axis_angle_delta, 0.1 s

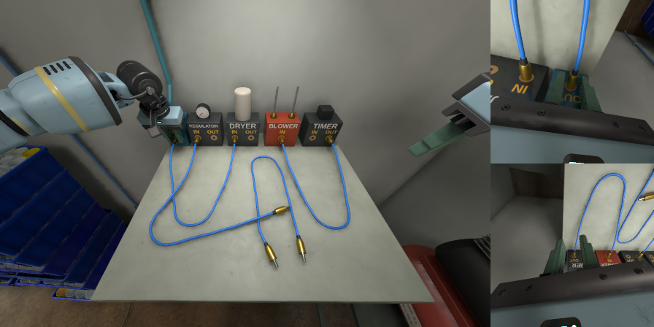R 446 -326 191, 27 8 -96, -31 95 0, 25. L 664 236 44, 27 -1 -96, 0 100 -1, 25. Base. Head 0 45. Camera 218 0 380, 70 0 -71, 0 -100 0

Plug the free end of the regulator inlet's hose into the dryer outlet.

right position: -0.1 0.5 -0.2; rotation: 0.00 0.00 -1.00 2.0
left position: -0.4 0.0 0.6; rotation: 0.00 0.00 -1.00 0.5
base: 0.0 0.0 0.0
